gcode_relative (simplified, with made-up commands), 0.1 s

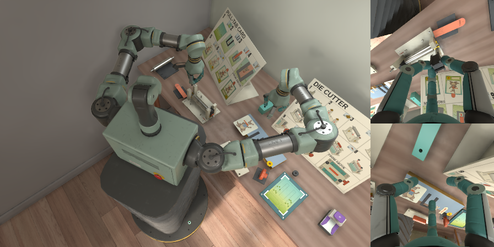R 497 -367 130, 0 0 -100, -51 -86 0, 66, tips 0 -41 146, 36 21 147, -35 20 147. L 466 45 169, 0 -1 -100, 43 90 -1, 14, tips 0 30 148, 7 -5 146, -6 -5 146. Base. Camera -246 -273 1110, 43 23 -87, 45 -89 -1

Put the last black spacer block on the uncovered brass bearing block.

T1 G91 G1 X0.0 Y0.0 Z0.0 A0.0 B0.0 C0.0 S66.1
T2 G91 G1 X-0.2 Y0.2 Z-4.1 A0.0 B0.0 C0.0 S0.3
